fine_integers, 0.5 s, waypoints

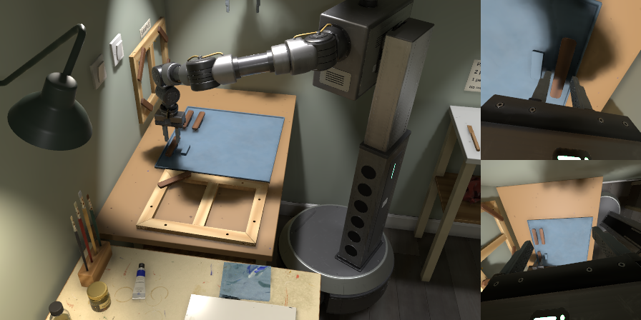R 570 31 452, 0 0 -100, -79 -61 0, 110. L 558 488 60, 0 0 -100, 89 46 0, 36. Base. Camera -616 1512 1163, 49 -61 -62, -78 -63 1
57027,3129,45175,-28207,13817,-36,11000,55810,48799,6014,-16264,-26848,-10,3572,0,0,0

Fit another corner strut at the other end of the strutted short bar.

57051,3112,45164,-28254,13699,56,11000,55876,48718,3343,-16318,-26831,-28,3572,21,1,-4
